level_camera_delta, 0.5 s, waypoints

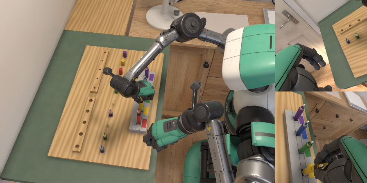R 10 1003 717, 0 100 0, 73 0 69, 7, tips 14 37 124, 24 57 125, 6 60 125, -10 40 59, -21 40 53. L 75 842 443, 1 100 1, 100 -1 -1, 42, tips 15 -18 124, 23 -75 125, 6 -75 125, -10 -40 66, -21 -39 59. Base. Camera 1121, 0 80 60, 100 0 0

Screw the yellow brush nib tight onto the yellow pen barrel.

R500500501500586500493t503518493i498491497m500491496r499502498l500501499 L500499500t500501500i500500500m500500500r500500500l500500500 B500500500
